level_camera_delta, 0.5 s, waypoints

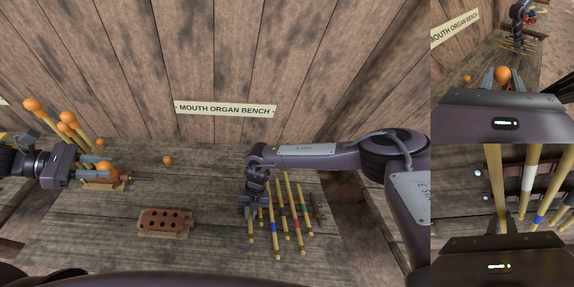R 138 695 222, -3 93 -38, 100 0 -7, 15. L -307 408 262, 85 47 23, 27 -1 -96, 36. Base. Camera 733, 0 76 65, 100 0 0

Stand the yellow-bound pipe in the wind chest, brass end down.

R458439496539465538485 L500500500500500500464 B500500500
